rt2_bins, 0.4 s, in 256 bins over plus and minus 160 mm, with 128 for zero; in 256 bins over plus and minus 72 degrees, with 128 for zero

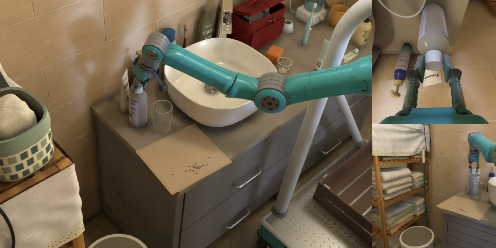R 748 -717 179, 3 -35 -94, 100 8 0, 31. Camera 1556 333 1340, -50 -49 -71, -75 66 7

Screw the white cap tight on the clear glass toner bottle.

0 127 128 127 128 128 91 255
